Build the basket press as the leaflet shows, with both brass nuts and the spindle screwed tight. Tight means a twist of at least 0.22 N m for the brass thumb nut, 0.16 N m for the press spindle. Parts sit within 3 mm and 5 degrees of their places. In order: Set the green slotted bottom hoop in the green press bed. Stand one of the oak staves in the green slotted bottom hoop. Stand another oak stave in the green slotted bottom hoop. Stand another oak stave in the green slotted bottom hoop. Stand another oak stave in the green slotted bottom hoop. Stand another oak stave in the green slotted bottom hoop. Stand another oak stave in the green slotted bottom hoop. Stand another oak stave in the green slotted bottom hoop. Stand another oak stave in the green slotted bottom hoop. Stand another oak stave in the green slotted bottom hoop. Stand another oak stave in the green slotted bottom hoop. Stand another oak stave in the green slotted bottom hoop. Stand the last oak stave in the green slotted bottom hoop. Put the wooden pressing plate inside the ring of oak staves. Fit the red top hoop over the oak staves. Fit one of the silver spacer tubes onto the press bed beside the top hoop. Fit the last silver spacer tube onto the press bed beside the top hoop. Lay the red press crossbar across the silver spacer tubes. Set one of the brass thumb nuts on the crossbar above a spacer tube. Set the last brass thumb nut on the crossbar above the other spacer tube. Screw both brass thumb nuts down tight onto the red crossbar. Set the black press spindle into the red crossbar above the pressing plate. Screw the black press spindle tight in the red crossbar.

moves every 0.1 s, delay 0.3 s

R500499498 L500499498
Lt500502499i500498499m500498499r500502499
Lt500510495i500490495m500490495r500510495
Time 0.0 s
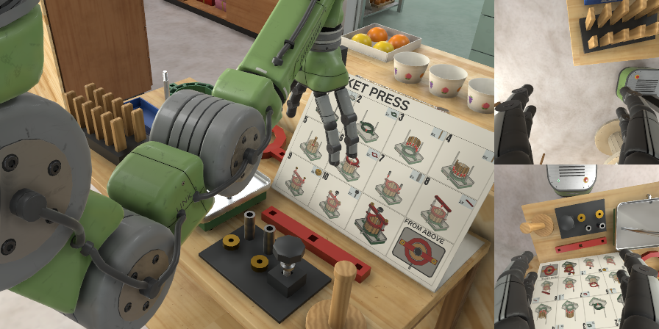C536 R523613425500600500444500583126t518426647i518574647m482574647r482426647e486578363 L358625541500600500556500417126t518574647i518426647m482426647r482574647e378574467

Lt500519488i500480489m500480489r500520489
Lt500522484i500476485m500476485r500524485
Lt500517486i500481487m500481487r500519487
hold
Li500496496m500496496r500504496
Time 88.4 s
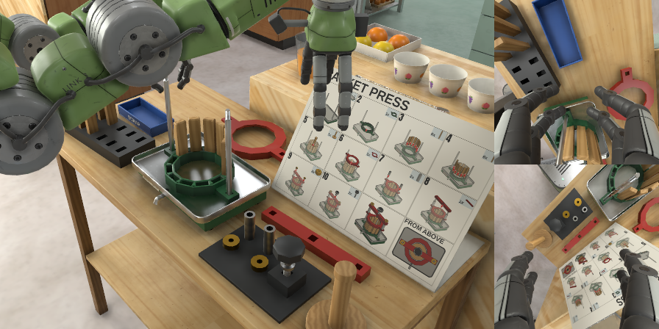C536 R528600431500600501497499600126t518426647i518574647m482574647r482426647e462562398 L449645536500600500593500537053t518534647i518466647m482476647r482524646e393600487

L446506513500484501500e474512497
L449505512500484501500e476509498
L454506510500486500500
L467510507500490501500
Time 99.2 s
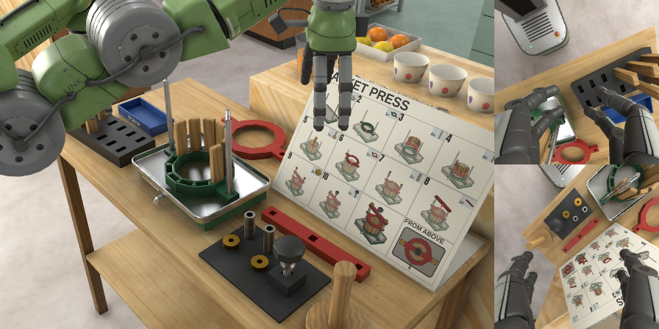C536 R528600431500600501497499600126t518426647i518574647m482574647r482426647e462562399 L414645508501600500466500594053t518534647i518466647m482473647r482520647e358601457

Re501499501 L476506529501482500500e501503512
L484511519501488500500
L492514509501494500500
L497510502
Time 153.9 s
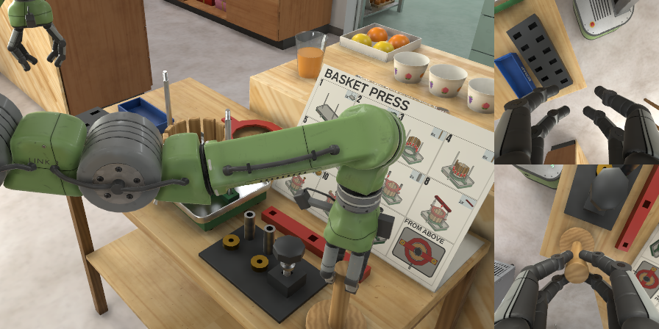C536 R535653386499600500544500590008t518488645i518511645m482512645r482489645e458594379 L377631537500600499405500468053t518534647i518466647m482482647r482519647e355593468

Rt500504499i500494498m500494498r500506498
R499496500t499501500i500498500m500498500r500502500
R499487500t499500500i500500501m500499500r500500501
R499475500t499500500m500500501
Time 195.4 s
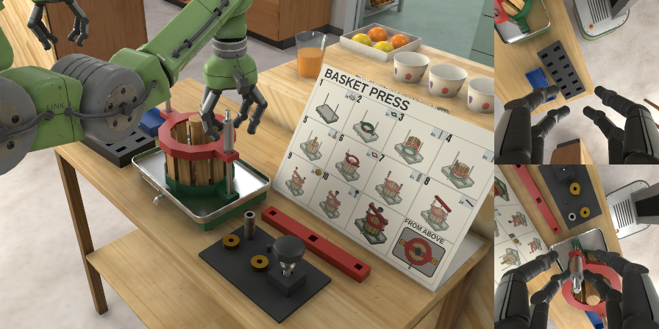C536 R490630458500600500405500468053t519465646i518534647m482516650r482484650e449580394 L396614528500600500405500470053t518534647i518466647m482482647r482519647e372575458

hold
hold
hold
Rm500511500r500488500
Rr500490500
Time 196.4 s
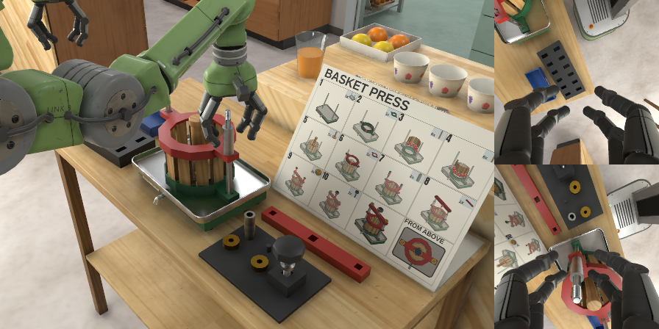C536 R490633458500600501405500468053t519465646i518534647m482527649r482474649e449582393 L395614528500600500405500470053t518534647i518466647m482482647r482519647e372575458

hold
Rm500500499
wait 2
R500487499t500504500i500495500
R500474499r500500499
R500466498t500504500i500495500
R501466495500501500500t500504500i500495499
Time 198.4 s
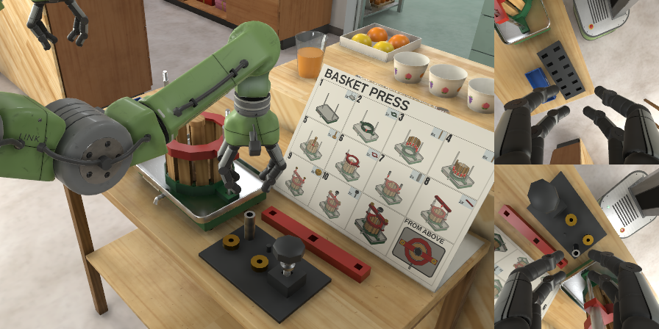C536 R500648436499600500400499494036t518474647i518525647m482526647r482474647e446590381 L395614527500600500405500470053t518534647i518466647m482482647r482519647e372575458

R499514500
hold
R499499499
hold
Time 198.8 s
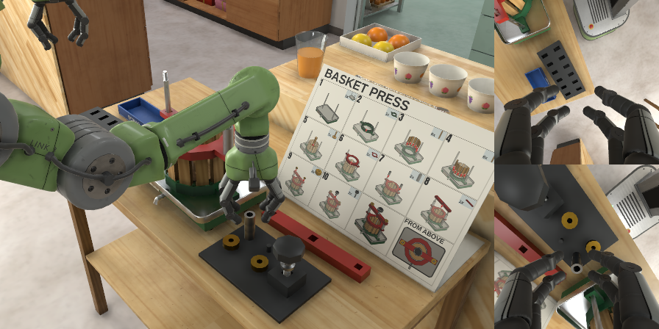C536 R500664436500600500400500494036t518474647i518526647m482526647r482474647e446596381 L396614528500600500405500470053t518534647i518466647m482482647r482519647e372575458

hold
hold
R500506499
R500512499
R500514499
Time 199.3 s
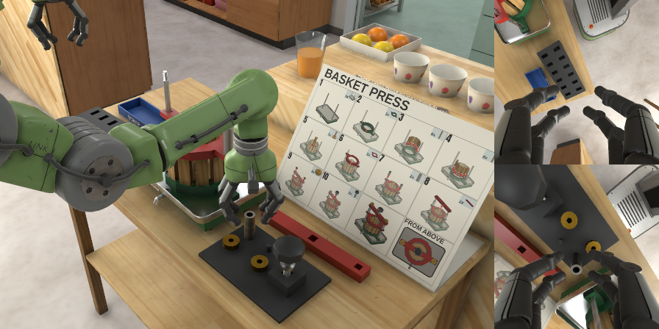C536 R499664436500600500400500494036t518474647i518526647m482526647r482474647e445596380 L395614527500600500405500470053t518534647i518466647m482482647r482519647e372575458

R500512499
R499507499
hold
hold
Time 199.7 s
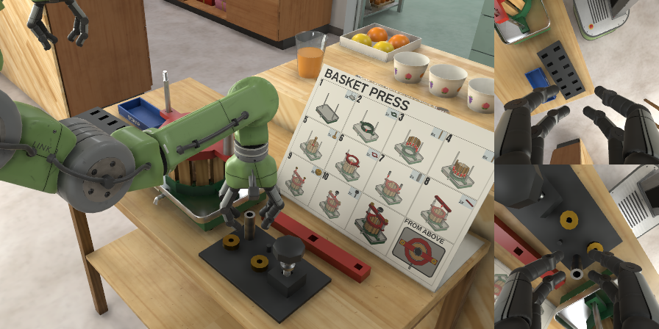C536 R500668436500600500400500494036t518474647i518526647m482526647r482474647e446597381 L395614527500600500405500470053t518534647i518466647m482482647r482519647e372575458

hold
Rt500492500i500509500m500490500r500508500
Rm500491502r500509502
Rm500491501r500509501
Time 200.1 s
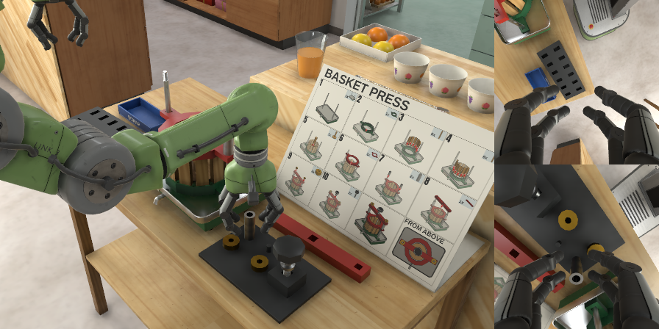C536 R499670436500600500400500494036t518474647i518526647m482526647r482474647e446597381 L395614527500600500405500470053t518534647i518466647m482482647r482519647e372575458

Rm500489500r500511500
Rm500490499r500513498
Rm500486497r500514497
R500500499m500485495r500514496
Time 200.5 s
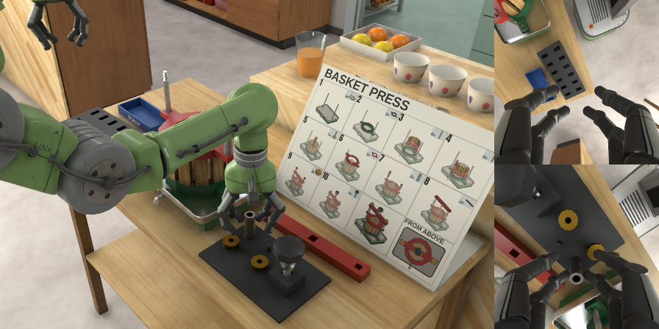C536 R500670436500600500400500494052t518466647i518534647m482517648r482482648e446597381 L396614528500600500405500470053t518534647i518466647m482482647r482519647e372575458

Rm500485495
hold
hold
R500489499
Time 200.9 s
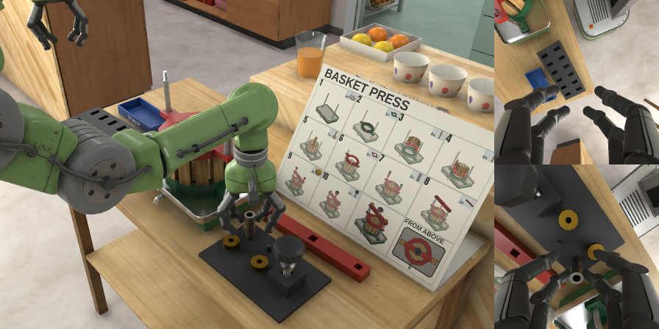C536 R500670436500600500400500494052t518466647i518534647m482516649r482483649e446597381 L395614527500600500405500470053t518534647i518466647m482482647r482519647e372575458

R500475499e500492499
R500459499
R499450499
R499446499
R499447500
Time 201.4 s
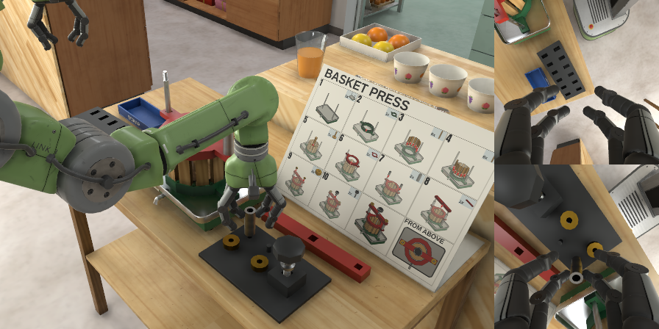C536 R500665436500600500400500494053t518466647i518534647m482516649r482483650e446596380 L396614528500600500405500470053t518534647i518466647m482482647r482519647e372575458

R497455501500499501500
R493466503
R481475509499496501500
R468480515499493500500
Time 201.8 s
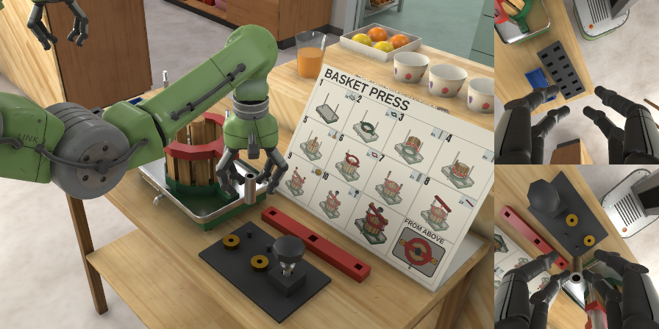C536 R499643436501600501400501494053t518466647i518534647m482515649r482483650e445590380 L395614527500600500405500470053t518534647i518466647m482482647r482519647e372575458

R459481519500492500500
R456480521500492501500
R458479524500491501500
R461479529500491501500
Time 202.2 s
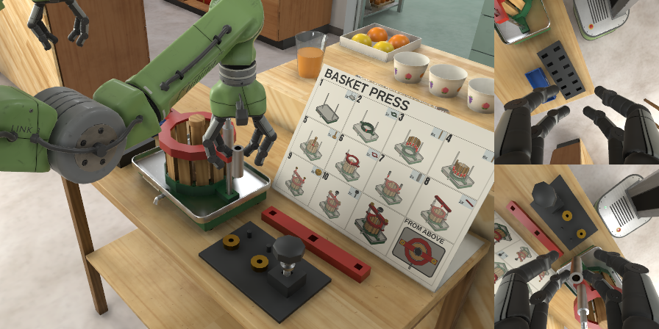C536 R492632440501600500401501488053t518466647i518534647m482515649r482483650e444586381 L396614528500600500405500470053t518534647i518466647m482482647r482519647e372575458

R467479535500491501500
R472478540501490501500
R478478543501490501500
R483478545501491500500
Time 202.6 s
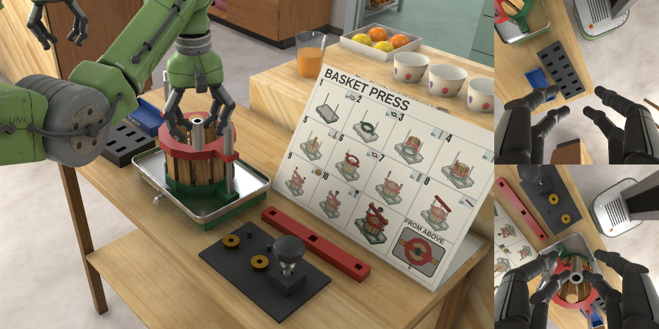C536 R474623451500600500403501476053t518466647i518534647m482515649r482483650e440582384 L395614527500600500405500470053t518534647i518466647m482482647r482519647e372575458

R486478547501491500500
R487477548501491500500e503474543 Le500501501
R488477548501491500500e502473544
R489478547502491500500e502475543
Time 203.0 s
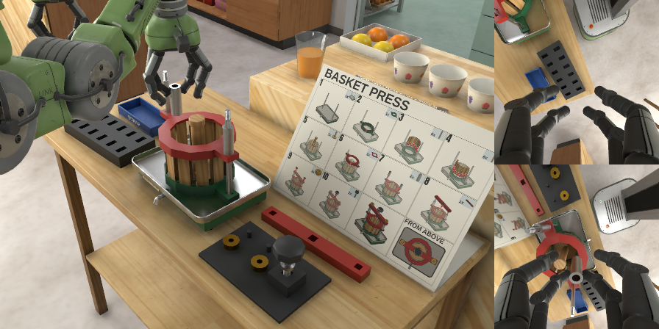C536 R465614469500600500407500462053t518466647i518534647m482515649r482483650e442574399 L396614528500600500405500470053t518534647i518466647m482482647r482519647e372575458

R491483540502492501500e501479535
R493488531502494500500
R496500517502496500500
R499510505
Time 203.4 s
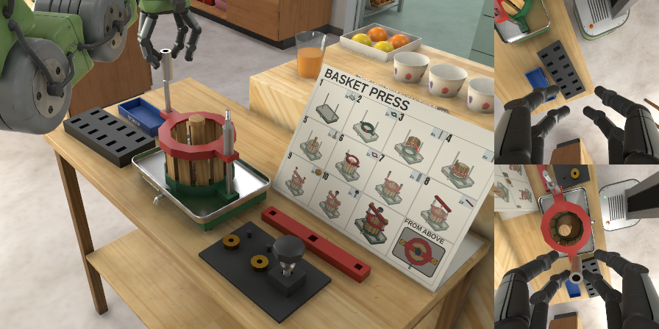C536 R459606491500600499413500450053t518466647i518534647m482515649r482483650e443563418 L395614528500600500405500470053t518534647i518466647m482482647r482519647e372575458

R501509499
R501503498
hold
hold
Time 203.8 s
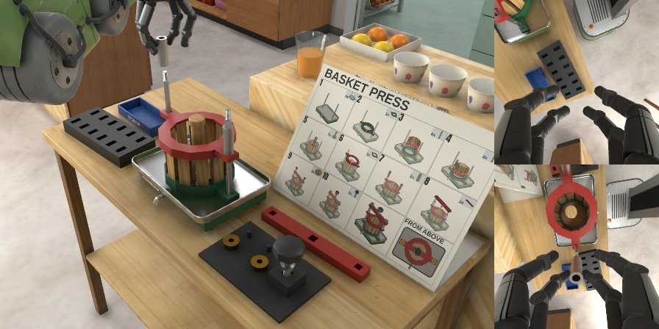C536 R457605500500600500417500444053t518466647i518534647m482515649r482483650e442560426 L395614528500600500405500470053t518534647i518466647m482482647r482519647e372575458

hold
R500504498501500500500
R500509498501500499500
R500511497
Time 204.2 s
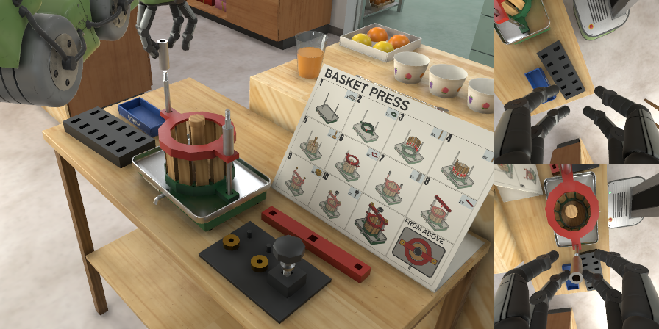C536 R457606500500600501417500445053t518466647i518534647m482515649r482483650e443561425 L395614528500600500405500470053t518534647i518466647m482482647r482519647e372575458

R499511498501500500500
R500511498
R500513498
R500519499
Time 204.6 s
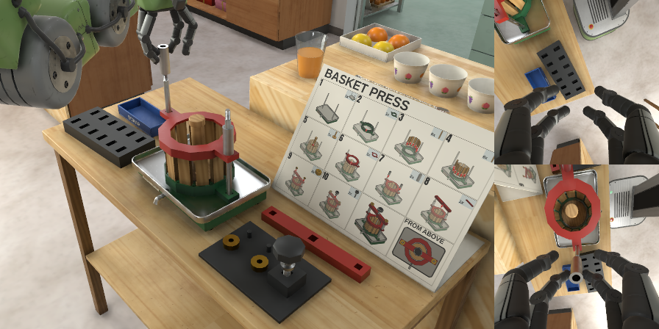C536 R457610500501600501417501445053t518466647i518534647m482515649r482483650e442563425 L395614528500600500405500470053t518534647i518466647m482482647r482519647e372575458

R500526499
R500528498
R500527498
R500522498
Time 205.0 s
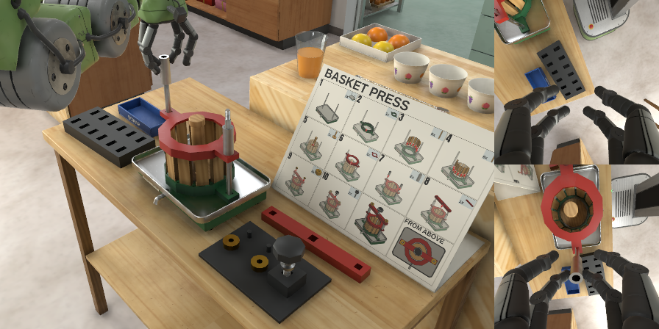C536 R457616500500600502417501445053t518466647i518534647m482515649r482483650e442567424 L395614528500600500405500470053t518534647i518466647m482482647r482519647e372575458

R500516499
R500512499
R500511499
R500506499
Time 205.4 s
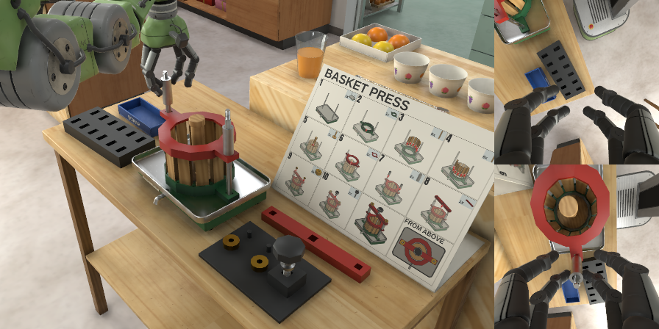C536 R457628500500600502417501445053t518466647i518534647m482516649r482483650e442573423 L395614528500600500405500470053t518534647i518466647m482482647r482519647e372575458

hold
R500500498
hold
Rm500508500r500492500
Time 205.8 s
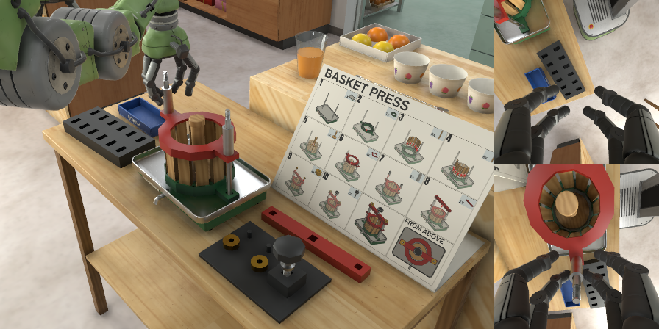C536 R457633500500600502417501445053t518466647i518534647m482516649r482484649e442575423 L395614528500600500405500470053t518534647i518466647m482482647r482519647e372575458

Rm500511500r500488500
hold
Rm500509499r500492499
Rm500503498r500499498
Rm500500498r500501498
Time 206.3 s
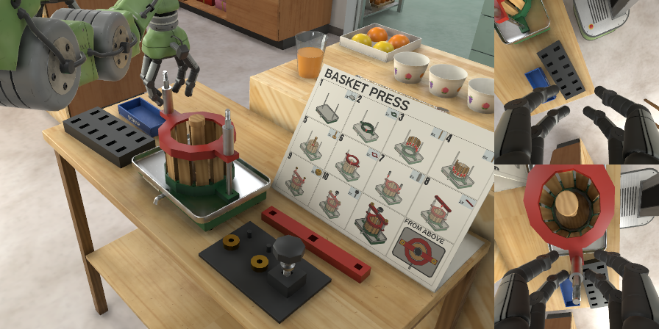C536 R457633500500600502417501445053t518466647i518534647m482523649r482476649e442575423 L395614528500600500405500470053t518534647i518466647m482482647r482519647e372575458

hold
Rr500501499
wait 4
R500498498
hold
R500499498
hold
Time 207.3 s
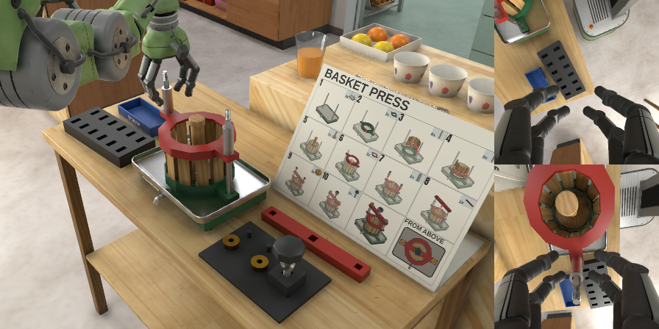C536 R457633500500600502417501445053t518466647i518534647m482526647r482474647e442575423 L395614528500600500405500470053t518534647i518466647m482482647r482519647e372575458

hold
R500487499t500503500i500497500m500502500r500497500
R500474498t500505500i500495500
R501461498t500505500i500495500r500498500
R504457497t500504499i500494499m500495498r500505499
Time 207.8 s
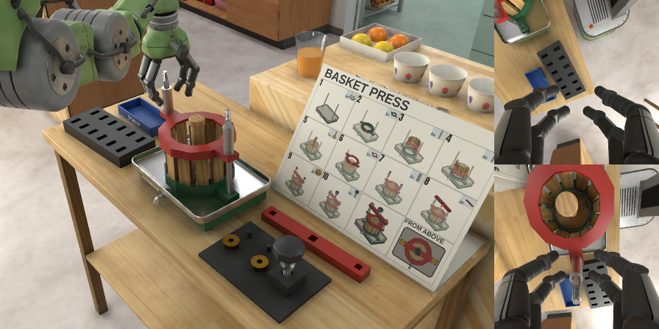C536 R457633500500600502417501445052t518466647i518534647m482526647r482474647e442575423 L395614528500600500405500470053t518534647i518466647m482482647r482519647e372575458

R512465497t500501500i500498500m500501500r500500499
R522480496499499500500m500502500r500499500
R534499495499498500500
R543515495500498500500
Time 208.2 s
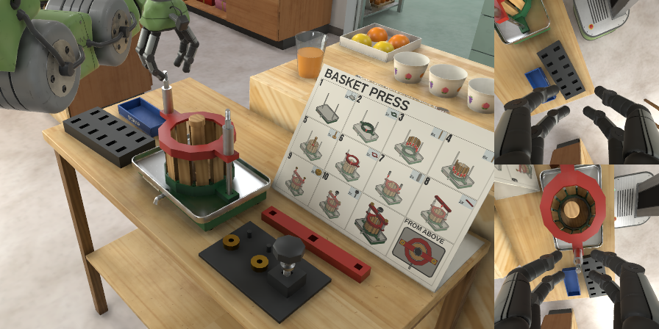C536 R459616500500600503417502445041t518472646i518528646m482526646r482474646e442569423 L395614528500600500405500470053t518534647i518466647m482482647r482519647e372575458

R547524494500498500500
R547525494500498500500
R546525491500498499500
R545526489501498499500
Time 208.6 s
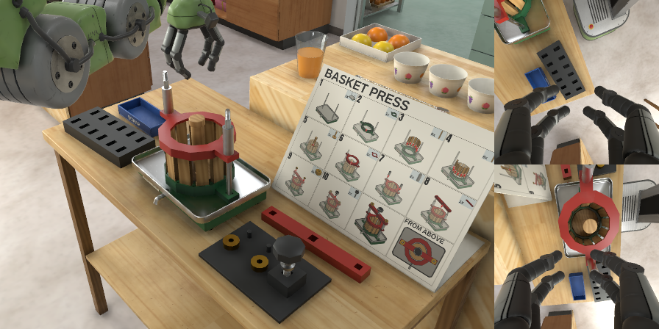C536 R474618498500600502418501442042t518471647i518529647m482529647r482472647e449567424 L395614528500600500405500470053t518534647i518466647m482482647r482519647e372575458

R542528484501498499500
R540529479501498500500
R537530473501497500500
R533530468501497499500
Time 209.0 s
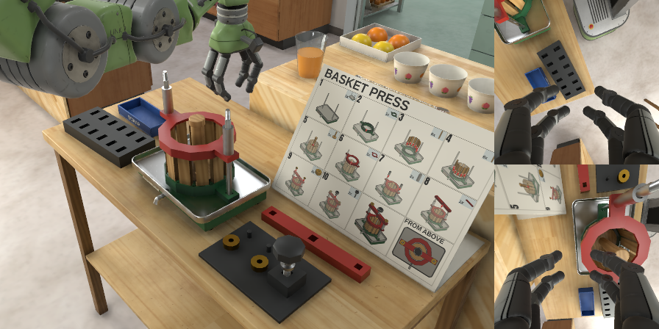C536 R494630494500600501420501440042t518471647i518529647m482529647r482472647e458568424 L395614528500600500405500470053t518534647i518466647m482482647r482519647e372575458

R528529464500498499500
R524528461500498499500
R520528459500498500500
R519528457500498500500
